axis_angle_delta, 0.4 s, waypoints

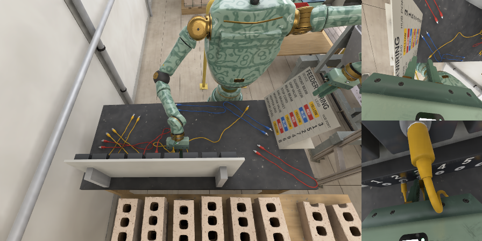R 589 -358 83, 67 -1 -74, -1 -100 0, 13. L 370 287 312, -1 -34 -94, -5 -94 34, 26. Base. Camera 873 -283 969, -51 -6 -86, -1 100 -7

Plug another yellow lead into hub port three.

right position: 0.0 0.0 -0.2; rotation: 0.39 -0.92 -0.04 0.4; gripper: 2.6
left position: 0.3 0.0 -0.1; rotation: 0.05 1.00 0.02 0.1
base: 0.0 0.0 0.1
